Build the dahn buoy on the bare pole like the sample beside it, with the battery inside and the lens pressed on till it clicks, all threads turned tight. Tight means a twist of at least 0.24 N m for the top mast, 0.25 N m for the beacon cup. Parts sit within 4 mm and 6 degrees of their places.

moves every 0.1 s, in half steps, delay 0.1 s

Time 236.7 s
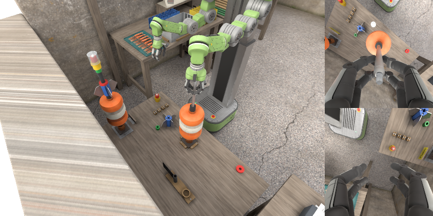C550 R480712555499600500446500416054t518465646i518535647m482534647r482465646e541675595 L529670419500600500589500454009t518512645i518487645m482496642r482505642e578629475

L491494516500610500500
L492496520500612500500
L497496520500612500500
L500496523500612500500
L504496522500612500500
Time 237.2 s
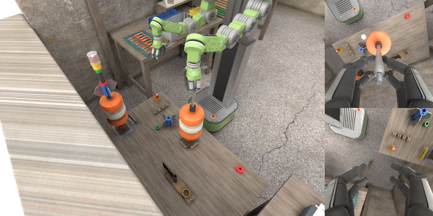C550 R480712555500600500446500416054t518465646i518535647m482534647r482465646e541675595 L526670422500600500516500401009t518512645i518487645m482496642r482505642e576631476

L508496521500610500500
L512496521500610500500
L516496520499612498500
Re497502497 L517496517499612498500e514482514
L518496515502608499500
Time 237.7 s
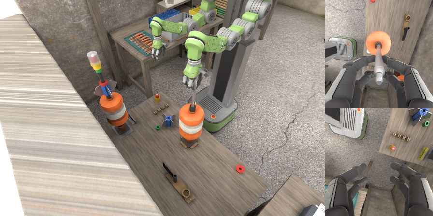C550 R480712555500600500446500416054t518465646i518535647m482534647r482465646e541675595 L528670427500600500417500444009t518512645i518487645m482496642r482505642e578635480

L519496510500598500500
L515496507500580500500
L510494505500548500500
hold
hold
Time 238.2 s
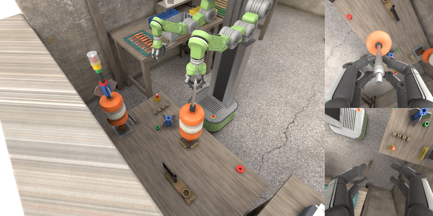C550 R480712554500600500446500416054t518465646i518535647m482534647r482465646e541675595 L531670427500600500400500500009t518512645i518487645m482496642r482505642e580636481

hold
Lt500484492i500525487m500520489r500480489
L501496504500490500500t500501500i500501500m500501500r500499500
L494496502500452500500i500499500m500499500r500501500
L489496500498412501500t500501500i500499500
L489498498497392499500t500501499i500499499m500499499r500501499
